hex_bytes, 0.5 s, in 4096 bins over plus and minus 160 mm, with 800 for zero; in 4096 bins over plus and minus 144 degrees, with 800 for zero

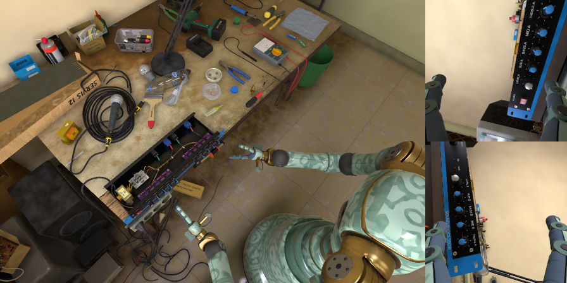R 112 819 398, -97 -23 2, 23 -97 -2, 83, tips 0 -50 96, 0 49 97. L -83 819 191, -70 -20 69, -13 98 15, 83, tips 0 50 96, 0 -49 96. Camera 892, 3 88 47, 100 -3 0

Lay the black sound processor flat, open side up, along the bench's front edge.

done
